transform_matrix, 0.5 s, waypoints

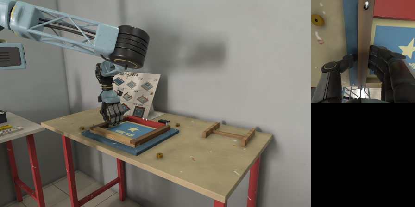R 537 192 41, 2 -3 -100, 36 -93 4, 30, tips 0 -28 176, 30 25 179, 0 25 178, -30 25 178. Camera 168 -948 433, 48 84 -25, 86 -50 -2
matrix: 0.934 0.357 0.021 0.537 0.357 -0.934 -0.030 0.192 0.009 0.036 -0.999 0.041; gripper: 0.030; thumb: 0.000 -0.028 0.176; index: 0.030 0.025 0.179; middle: 0.000 0.025 0.178; ring: -0.030 0.025 0.178

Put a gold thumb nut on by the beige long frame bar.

matrix: 0.934 0.356 0.021 0.537 0.357 -0.934 -0.030 0.192 0.009 0.036 -0.999 0.046; gripper: 0.040; thumb: 0.000 -0.032 0.176; index: 0.030 0.029 0.178; middle: 0.000 0.029 0.178; ring: -0.030 0.029 0.179
